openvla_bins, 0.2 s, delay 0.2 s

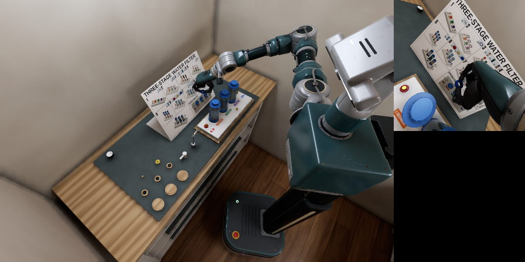R 31 -204 1079, -1 56 83, -98 -17 11, 9, tips 17 30 107, 18 63 108, 6 45 63, -10 43 56, -22 42 51. Base. Camera 954, 0 -57 -82

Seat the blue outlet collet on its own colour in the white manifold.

160 107 135 128 131 135 0 128 128 128 128 128 128 128 128 128 128 128 128 128 128 128 128 128 128
